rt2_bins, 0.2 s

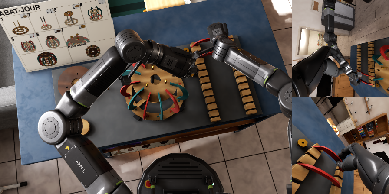R 704 -100 74, 20 -29 -94, 96 24 13, 0, tips 15 40 124, 24 55 125, 6 55 125, -10 41 57, -21 40 52. L 468 75 353, 43 -44 -79, 60 79 -11, 20, tips 15 -29 125, 24 -64 126, 6 -64 126, -10 -41 66, -21 -39 60. Base. Camera 138 190 1165, 27 1 -96, 0 -100 -1

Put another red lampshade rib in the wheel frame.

0 128 128 155 128 128 130 255 128 128 128 128 128 128 128 128 128 128 128 128 128 128 128 128 128 128 128 128 128 201 128 128 128 128 128 128 128 128 128 128 128 128 128 128 128 128 128 128
